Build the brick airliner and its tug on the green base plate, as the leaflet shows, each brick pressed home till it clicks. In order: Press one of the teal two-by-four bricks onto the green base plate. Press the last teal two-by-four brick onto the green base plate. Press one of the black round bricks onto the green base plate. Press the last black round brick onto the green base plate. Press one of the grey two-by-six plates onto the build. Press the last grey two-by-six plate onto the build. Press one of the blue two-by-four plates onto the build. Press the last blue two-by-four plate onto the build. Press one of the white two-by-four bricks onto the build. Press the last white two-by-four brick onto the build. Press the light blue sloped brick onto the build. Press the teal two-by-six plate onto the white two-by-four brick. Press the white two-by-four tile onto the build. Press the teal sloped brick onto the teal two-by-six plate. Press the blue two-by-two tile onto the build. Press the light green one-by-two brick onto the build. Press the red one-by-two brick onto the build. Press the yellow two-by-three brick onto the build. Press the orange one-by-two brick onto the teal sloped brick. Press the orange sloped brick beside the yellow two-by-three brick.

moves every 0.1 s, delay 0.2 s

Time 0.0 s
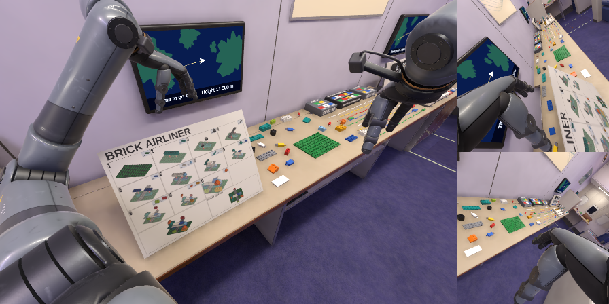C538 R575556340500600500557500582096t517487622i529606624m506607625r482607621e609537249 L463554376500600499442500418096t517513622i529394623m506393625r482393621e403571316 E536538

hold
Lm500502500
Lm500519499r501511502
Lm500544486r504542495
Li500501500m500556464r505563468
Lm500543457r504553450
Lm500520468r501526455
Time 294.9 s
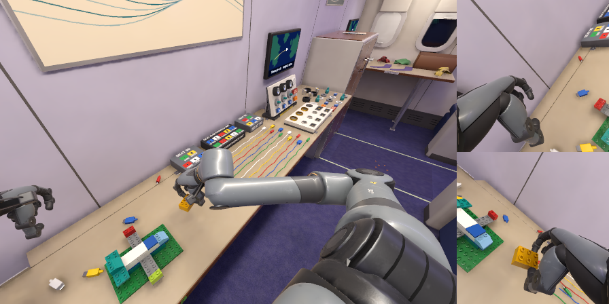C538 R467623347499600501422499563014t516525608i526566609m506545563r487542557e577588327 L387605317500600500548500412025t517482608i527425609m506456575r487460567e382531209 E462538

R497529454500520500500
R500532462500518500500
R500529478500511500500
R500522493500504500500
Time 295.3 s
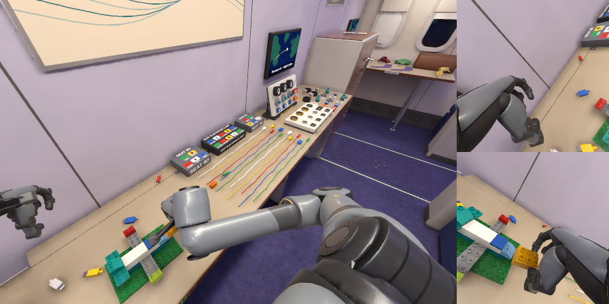C538 R460632329500600501441499581014t516525608i526566609m506545563r487542557e564603325 L387605317501600500548500412025t517482608i527425609m506456575r487460567e382531209 E462538

R501512500
hold
hold
hold
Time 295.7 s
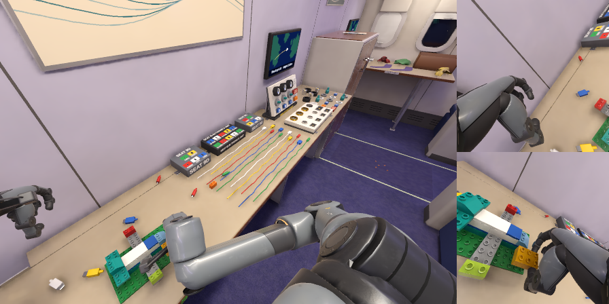C538 R461642323500600501450499586014t516525608i526566609m506545563r487542557e562608320 L387605317501600500548500412025t517482608i527425609m506456575r487460567e382531209 E462538

R499500500
hold
R499502501
R500507501500500501500
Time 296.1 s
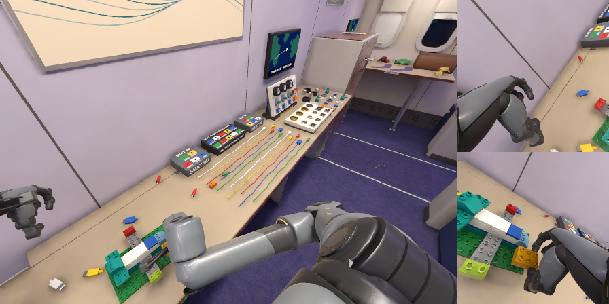C538 R460642323500600501449499586014t516525608i526566609m506545563r487542557e562608320 L387605317501600500548500412025t517482608i527425609m506456575r487460567e382531209 E462538

R500510501
R500511501
R500511500500499501500t504518493r500501500
R500512500e503498500
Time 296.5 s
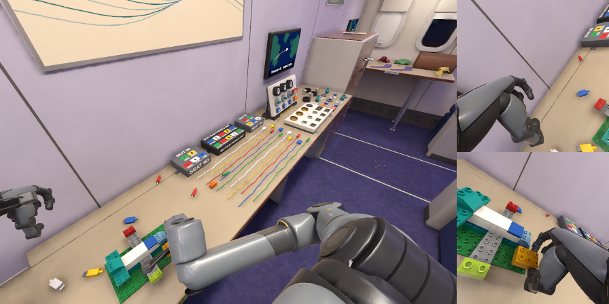C538 R460645324499600501449499586014t516525608i526566609m506545563r487542557e562609320 L387605317501600500548500412025t517482608i527425609m506456575r487460567e382531209 E462538

R500511500500500500500
R500508500
R500505499
R499502499
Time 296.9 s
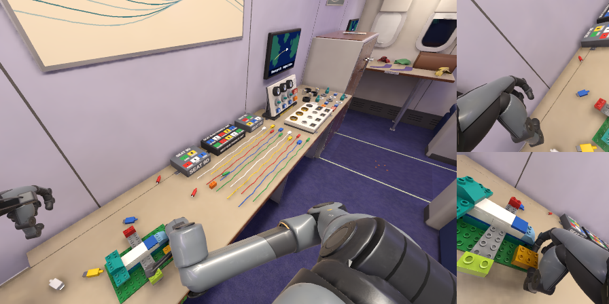C538 R460650324499600501449498586014t517524608i526566609m506545563r486543557e563609319 L387605317500600500548500412025t517482608i527425609m506456575r487460567e382531209 E462538

hold
R501501499
R502501500
R502501502
R500501502
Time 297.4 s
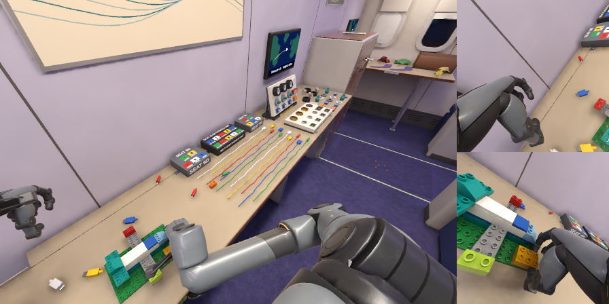C538 R460651324498600501449498586014t517525608i526567609m506545563r486543557e563609319 L387605317501600500548500412025t517482608i527425609m506456575r487460567e382531209 E462538

R498501501
R499503501
R500505500
R501506500
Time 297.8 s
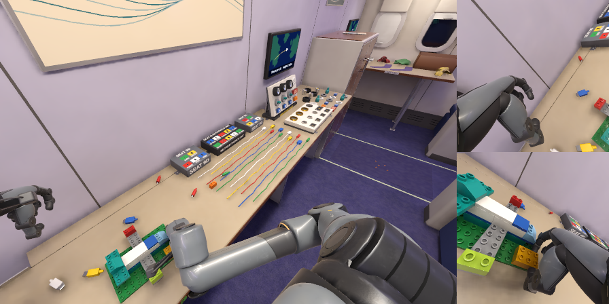C538 R460651324499600501449498586014t517525608i526566609m506545563r486543557e563609319 L387605317500600500548500412025t517482608i527425609m506456575r487460567e382531209 E462538

hold
hold
R500502499t503513496i499485493
R500500499t501505499i499495498
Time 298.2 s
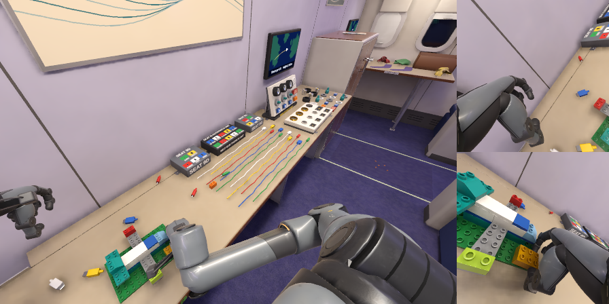C538 R460651324498600501449498586014t517525608i526567609m506545563r486543557e563609319 L387605317500600500548500412025t517482608i527425609m506456575r487460567e382531209 E462538

R500499499t500499500i500501500
R500498500t500498500
R500493500t500497500i500502500
R500487500t500497500i500502500
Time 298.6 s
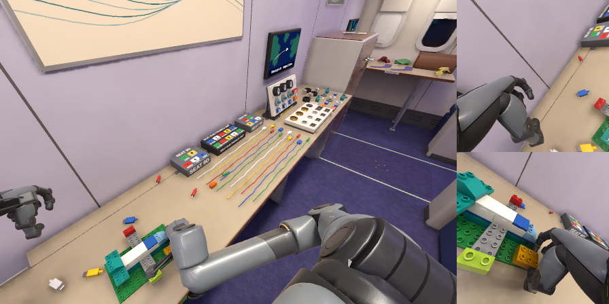C538 R460651324499600501449499586016t517524608i526568610m506545563r486543557e563609318 L387605317501600500548500412025t517482608i527425609m506456575r487460567e382531209 E462538

R500485500t500496500i500504500
R500487500500501500500t501503500i500496500m500499512r500497510
R499492498500507500500t501505500i500494499
R497497496500514500500t500509499
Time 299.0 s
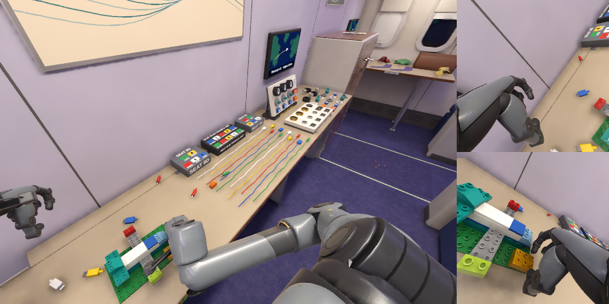C538 R460646324499600501449498586021t517520608i526571610m506545564r486543557e563609319 L387605317501600500548500412025t517482608i527425609m506456575r487460567e382531209 E462538

R496500496500517499500t500504500i500495500m500501503e478513494
R496500496500517499500t500502500i500497500
R497500496500517500500
R497500495499517500500t500502500
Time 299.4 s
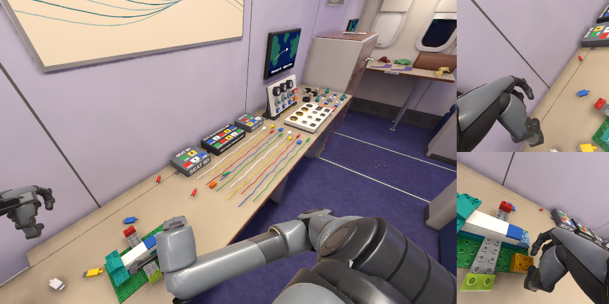C538 R459645323499600501467499595010t517527608i525563609m506544575r487540567e557613317 L387605317500600500548500412025t517482608i527425609m506456575r487460567e382531209 E462538

R497500496499518499500
R497500496500516499500t500501499i500497499m500500499r500501499
R498500497500510500500t500501500i500500499m500500499r500501500 L500500500
Rt500501499i500499499
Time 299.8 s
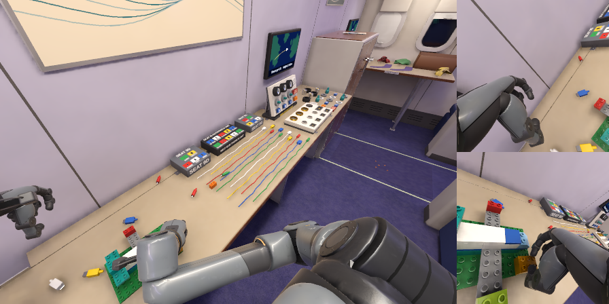C538 R458645321500600500493500600008t517529608i525562609m506544575r487540567e547618312 L387605317500600500548500412025t517482608i527425609m506456575r487460567e382531209 E462538

Rt500501500i500502500m500500501r500500501
Rt500502500i500499501m500500501
Rt500501500
Rt501504499i500496499m500500498r500500498
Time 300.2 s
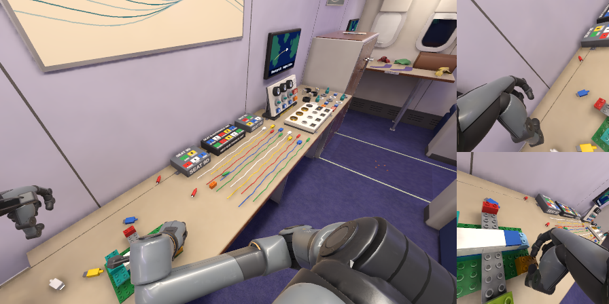C538 R457645320500600500499500600006t517530607i525562608m506544575r487541567e544620310 L387605317500600500548500412025t517482608i527425609m506456575r487460567e382531209 E462538

Rt500501500i500499500m500500499r500499500
Rt500504499i500497498m500500498r500500499
R500502500t499500501i500501501m500500501r500500501
R500504500
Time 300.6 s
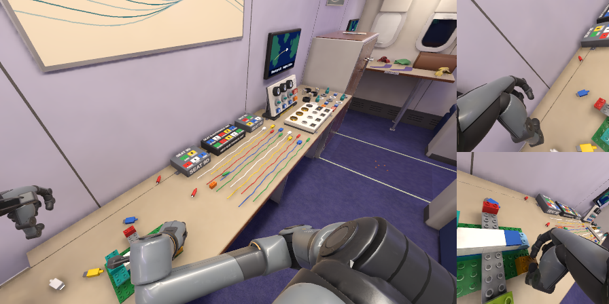C538 R457645320500600500499500600003t518532607i525559608m506544574r487540566e544620310 L387605317501600500548500412025t517482608i527425609m506456575r487460567e382531209 E462538

R500504500t500499501
R500504500
R500505500
R501508500e502499502
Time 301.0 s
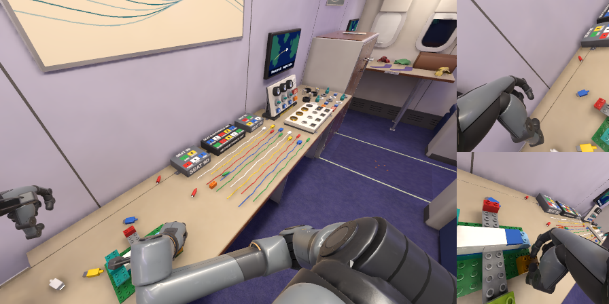C538 R457646320499600500499500600002t517533607i525560609m506544575r487540567e545620310 L387605317501600500548500412025t517482608i527425609m506456575r487460567e382531209 E462538

R501510500500500499500
R502512500
R502512500
R503513500i500501502
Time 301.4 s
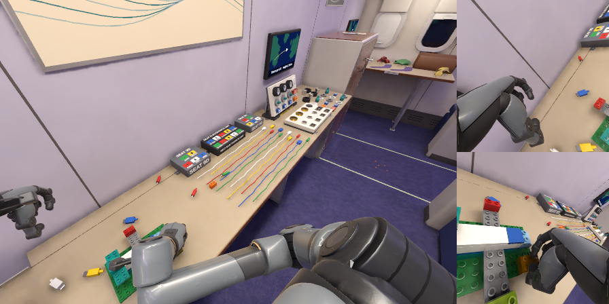C538 R457647320499600500499500600002t518533607i525559608m506544575r487540567e545620311 L387605317500600500548500412025t517482608i527425609m506456575r487460567e382531209 E462538

hold
Rt499499503i500502502
Rt500500502i500500501
Rt500502501i500498500m500500497r500500497
Rt500502500
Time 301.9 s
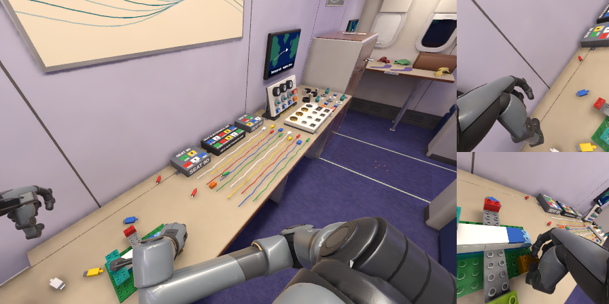C538 R457647321498600501499499600002t518534606i525560607m506544575r487540567e545620311 L387605317500600500548500412025t517482608i527425609m506456575r487460567e382531210 E462538

R502508501t500501501i500499501r500500498
R502504501t499497502i500502502m500500501r500500501
R502501500t499495502i500505502m500500503r500500503
R502500500t499494502i500506502
R501499499t499494502i500506502
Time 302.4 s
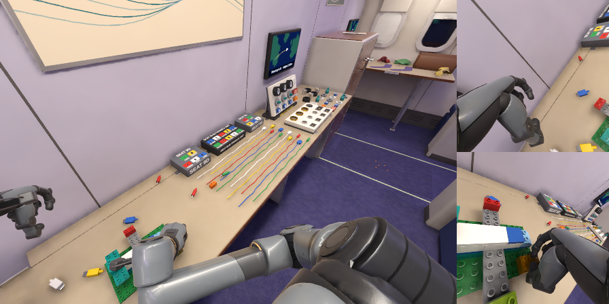C538 R457647320499600500499500600001t518534606i525559607m506544573r487540565e545620310 L387605317501600500548500412025t517482608i527425609m506456575r487460567e382531209 E462538

R501498500t500495502i500504502
R500491501t500499501i500503502
R500482505500499500500t500497500i500503501e496505492
R503479523500496500500i500502499e504501497
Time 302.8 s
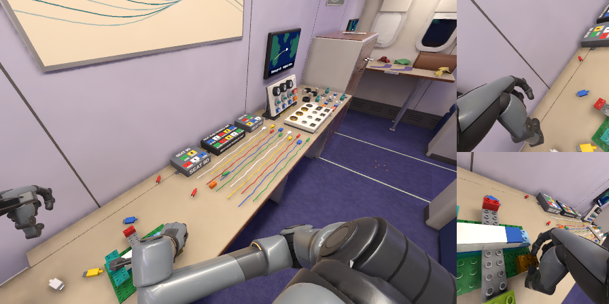C538 R458646320500600500499500600010t517528608i526565609m506544575r487540567e545620310 L387605317501600500548500412025t517482608i527425609m506456575r487460567e382531209 E462538

R508483543501492500500i500501499 L500500499
R513489554502488501500
R519496556502486501500
R526499553501484501500
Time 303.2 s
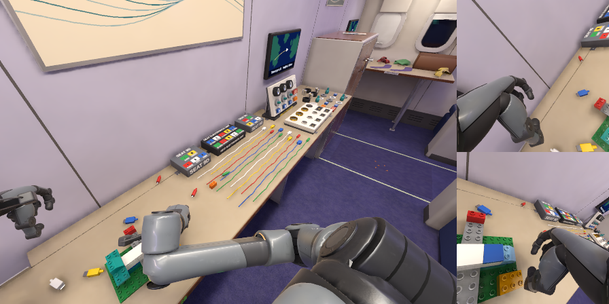C538 R460639333500600501490499599014t517525608i526567609m506544575r487540567e548619312 L387605317501600500548500412025t517482608i527425609m506456575r487460567e382531209 E462538

R529499549501482501500e550471509
R527499549502482501500e545469508
R524500552502482501500
R522501554502483501500
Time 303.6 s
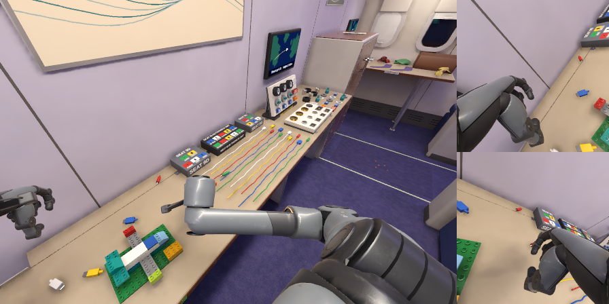C538 R470638356499600502466498594014t517525608i526567609m506544575r487540567e566609317 L387605317501600500548500412025t517482608i527425609m506456575r487460567e382531209 E462538

R521501555501484501500
R520501552501487501500
R518501547501490502500
R513504533501494501500
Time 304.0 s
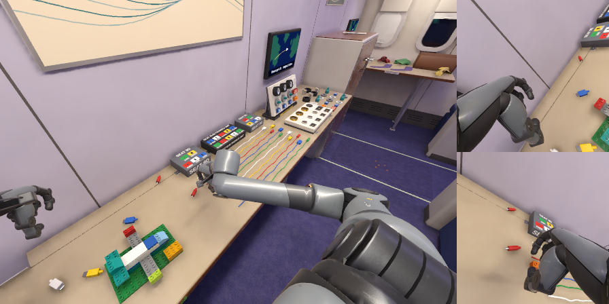C538 R479638379497600503443496582014t517525608i526567609m506544575r487540567e578596321 L387605317501600500548500412025t517482608i527425609m506456575r487460567e382531209 E462538

R508505519501497500500
R503505507
hold
hold
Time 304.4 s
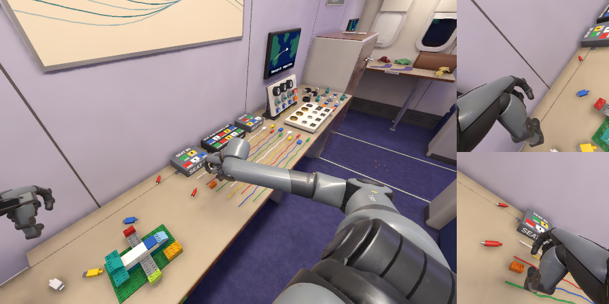C538 R484640392495600504437494577014t517525608i526567609m506544575r487540567e579591323 L387605317501600500548500412025t517482608i527425609m506456575r487460567e382531209 E462538

R500500500
R500502500
R498512496
R496523493
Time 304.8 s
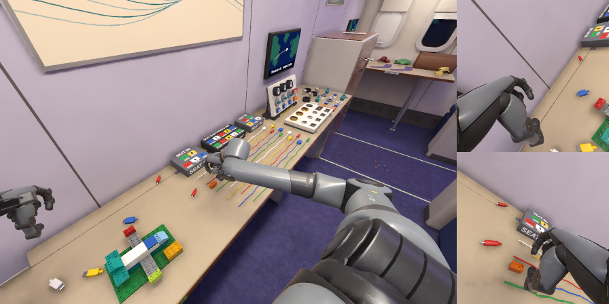C538 R484640392495600504437494577014t517525608i526567609m506544575r487540567e579592323 L387605317501600500548500412025t517482608i527425609m506456575r487460567e382531209 E462538

R497526495
R499523498t501503500i500497500
R500517500t501505500i500495500
R500510499
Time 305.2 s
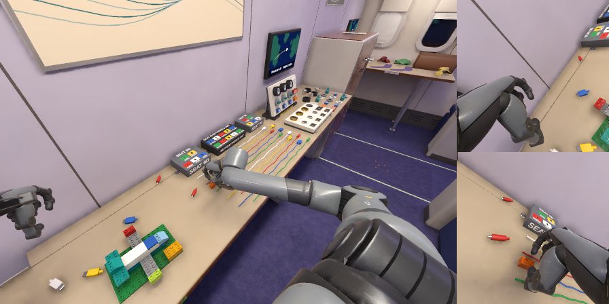C538 R483649390496600504437494577014t517525608i526567609m506544575r487540567e578596322 L387605317501600500548500412025t517482608i527425609m506456575r487460567e382531209 E462538

R500504500t500503500i500495500
R500501500i500495500
Rt500501500i500495500
R499500500t500502500i500495500
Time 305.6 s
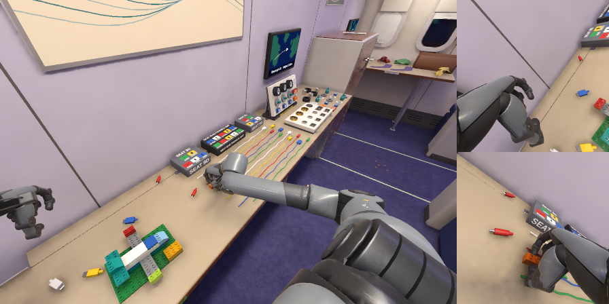C538 R483653390495600504437494577006t518530608i525561609m506544575r487540567e576598321 L387605317501600500548500412025t517482608i527425609m506456575r487460567e382531209 E462538

Rt500502498i500497498r500500499
Rt501509495i499492494m500500497r500500497
Rt502515492i499487491
Rt503516492i499486491m500500497r500500497
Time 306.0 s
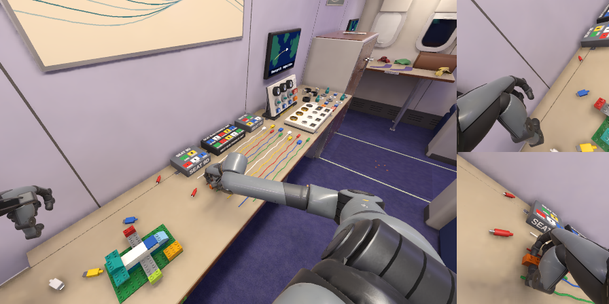C538 R483653390495600504437494577004t517530608i525558609m506544575r487540567e576598321 L387605317501600500548500412025t517482608i527425609m506456575r487460567e382531209 E462538

Rt503518492i499484491m500500497r500500497
Rm500500497r500500497
R500498499500499500500i499483490m500500497r500500497
R500490499m500500497r500500497
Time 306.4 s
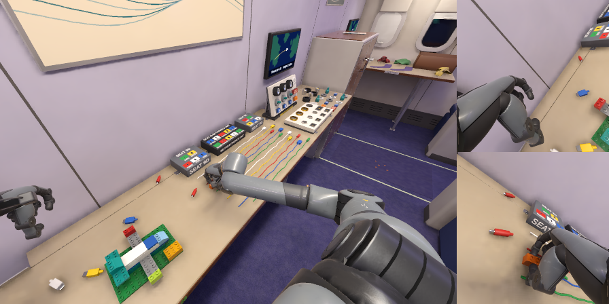C538 R483653390495600504437494577003t517531607i525558609m506544571r487540563e576598321 L387605317501600500548500412025t517482608i527425609m506456575r487460567e382531209 E462538

R497480496500499500500e505489505
R486475481500494500500m500500497r500501497
R475476464500487500500
R468480455500482500500m500500497
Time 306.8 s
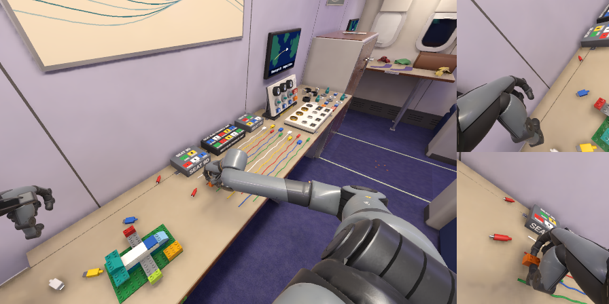C538 R481647389495600504435494576003t516532607i525557609m506544567r487540559e577596322 L387605317501600500548500412025t517482608i527425609m506456575r487460567e382531209 E462538

R465486453499479500500r500501499
R465489452499476500500
R465490452499474500500
R465490452499472501500
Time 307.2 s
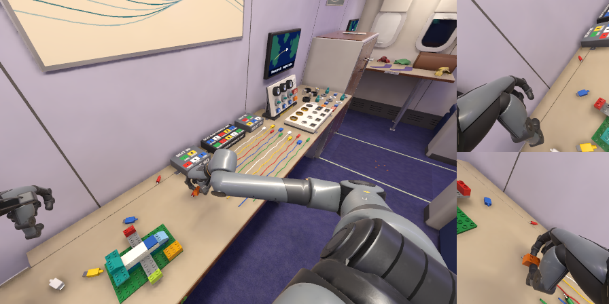C538 R468639369494600503416494555003t516532607i525557609m506544564r487542557e577593324 L387605317500600500548500412025t517482608i527425609m506456575r487460567e382531209 E462538

R465490451499471501500
R465490451500471500500 L500500500
R464489452500471500500
R464489452499471501500
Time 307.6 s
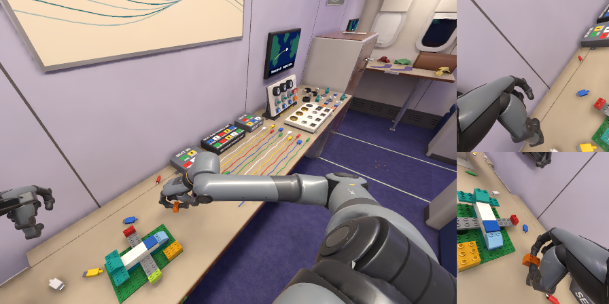C538 R452635347494600500401494515003t516532607i525557609m506544564r487542557e570592329 L387605317500600500548500412025t517482608i527425609m506456575r487460567e382531209 E462538

R465490452499473501500
R465490452499475500500
R464490452499477500500
R465491454499481500500
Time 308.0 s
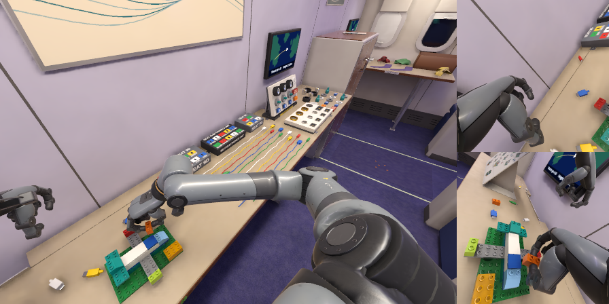C538 R437631326494600497404493474003t516532607i525557609m506544564r487542557e555593335 L387605317500600500548500412025t517482608i527425609m506456575r487460567e382531209 E462538

R469494458500485500500
R479501470500492501500
R490506484500497501500
R497505495
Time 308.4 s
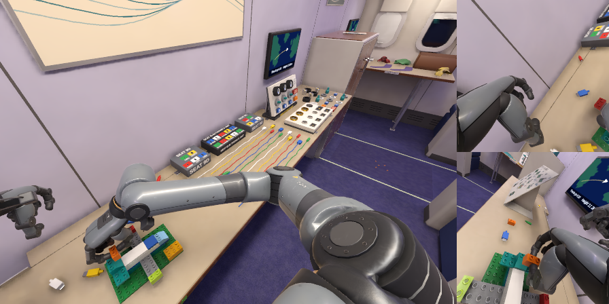C538 R424628307495600496414494449003t516532607i525557609m506544564r487542557e535594337 L387605317501600500548500412025t517482608i527425609m506456575r487460567e382531209 E462538

L501499501
hold
L500500500
hold
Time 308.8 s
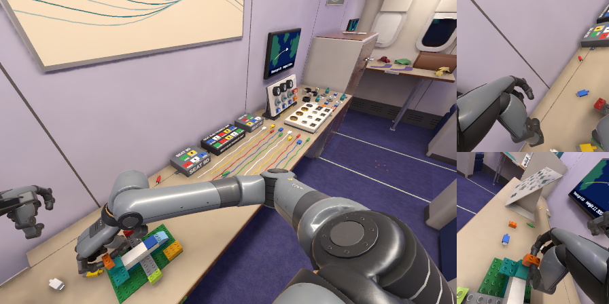C538 R422629304495600495415493448003t516532607i525557609m506544564r487542557e531595335 L387605317500600500548500412025t517482608i527425609m506456575r487460567e382531209 E462538

R500500499 L500500499
R499502499t505518491i499483488m500501499r500501499
R498506499499501500500
R498508500
R499508500
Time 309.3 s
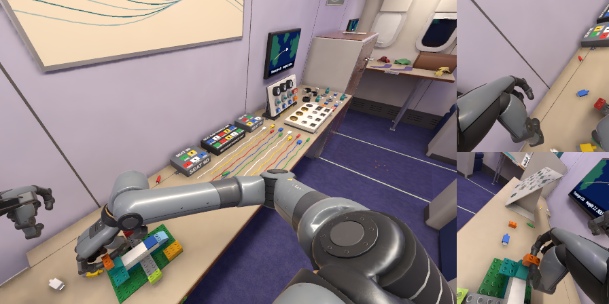C538 R421630304495600495415493448003t516532607i525557609m506545564r486543556e531595335 L387605317501600500548500412025t517482608i527425609m506456575r487460567e382531209 E462538

R499506500
hold
R500503499
R501503499
